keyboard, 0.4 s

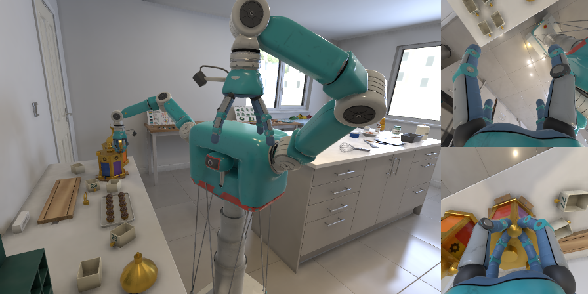R -596 405 1300, 0 100 1, -62 1 -78, 19, tips 0 -16 122, 16 0 123, 0 16 122, -16 0 123. L 46 93 453, 0 100 0, -71 0 70, 126, tips 0 73 123, 73 0 123, 0 -73 123, -73 0 123. Base. Camera 577, 1 27 96, 100 -4 0

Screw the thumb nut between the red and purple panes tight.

R> w1 e23 x15
